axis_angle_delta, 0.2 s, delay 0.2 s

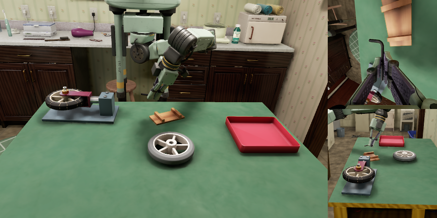R 677 28 109, -32 -32 -89, 92 13 -37, 5. Base. Camera 1481 -32 486, -87 11 -48, 10 99 4

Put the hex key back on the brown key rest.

position: 1.5 6.2 -5.1; rotation: 0.65 0.65 0.40 17.6; gripper: 0.0
base: 0.0 0.0 0.0
